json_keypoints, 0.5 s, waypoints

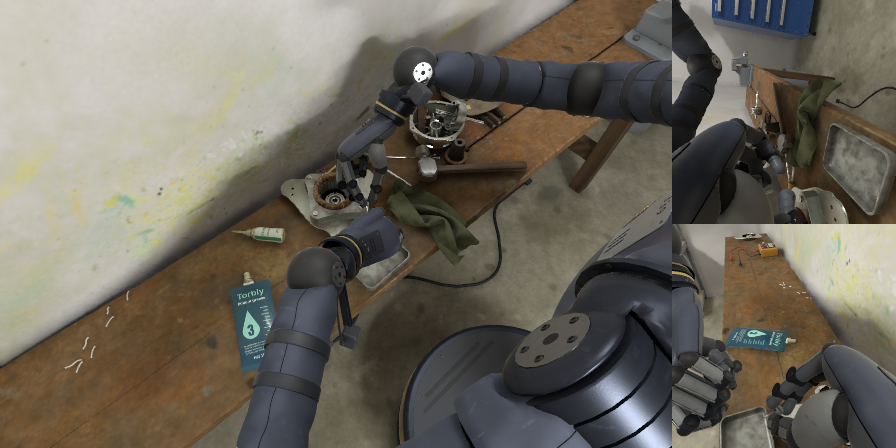R 456 84 142, -52 31 -80, 55 84 -3, 2, tips 15 36 124, 24 52 126, 6 55 125, -10 41 64, -21 39 58. L 406 127 115, 57 -29 -77, 39 92 -5, 7, tips 18 -31 107, 18 -63 108, 6 -43 74, -10 -40 66, -21 -39 60. Base. Camera 137 405 783, 41 -33 -85, -66 -75 -3
{"right": {"points": [518.4, 47.0, 237.4, 450.1, 75.1, 142.1, 462.5, 93.8, 141.4], "thumb": [15.0, 36.0, 124.1], "index": [24.4, 52.2, 125.6], "middle": [6.2, 54.6, 125.3], "ring": [-9.7, 40.8, 64.2], "little": [-21.3, 38.9, 58.2]}, "left": {"points": [337.9, 161.8, 207.7, 411.0, 139.7, 114.2, 400.6, 115.1, 115.6], "thumb": [17.7, -31.2, 106.6], "index": [18.1, -62.7, 107.9], "middle": [6.5, -43.3, 73.8], "ring": [-9.5, -40.0, 65.7], "little": [-21.3, -39.2, 59.7]}, "base": [0.0, 0.0, 0.000]}

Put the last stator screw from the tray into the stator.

{"right": {"points": [534.8, 22.0, 243.8, 500.7, 45.1, 130.6, 518.1, 55.1, 129.2], "thumb": [14.9, 36.9, 124.4], "index": [23.9, 50.8, 125.1], "middle": [6.1, 54.9, 125.1], "ring": [-9.7, 40.9, 64.1], "little": [-20.6, 38.9, 58.8]}, "left": {"points": [380.0, 245.5, 227.3, 419.7, 228.8, 114.5, 420.3, 203.3, 121.6], "thumb": [17.8, -31.8, 106.0], "index": [18.0, -62.7, 107.8], "middle": [6.5, -43.5, 73.7], "ring": [-9.6, -39.4, 65.5], "little": [-20.7, -39.1, 58.9]}, "base": [0.0, 0.1, 0.000]}
